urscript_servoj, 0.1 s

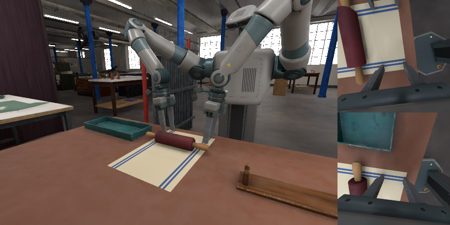R joints -38 131 11 140 -91 36 -14, 395 -318 23, 2 14 -99, -99 16 0, 66. L joints 127 -11 -134 114 121 -27 174, 429 -112 22, -2 -14 -99, -99 16 0, 66. Torso joints 621. Base. Camera 1126 -10 310, -89 -37 -25, -38 92 -2
servoj([-0.6574, 2.2923, 0.1838, 2.4371, -1.5833, 0.6343, -0.2368]) # right
rq_move(124) # right
servoj([2.2154, -0.2006, -2.3375, 1.9831, 2.1044, -0.4641, 3.0310]) # left
rq_move(124) # left
set_torso([0.621])
set_base([0.000, 0.000, 0.0000])

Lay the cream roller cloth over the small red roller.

servoj([-0.6801, 2.2863, 0.1802, 2.4285, -1.6111, 0.6275, -0.2282]) # right
servoj([2.2048, -0.2151, -2.3422, 1.9716, 2.1070, -0.4612, 3.0364]) # left
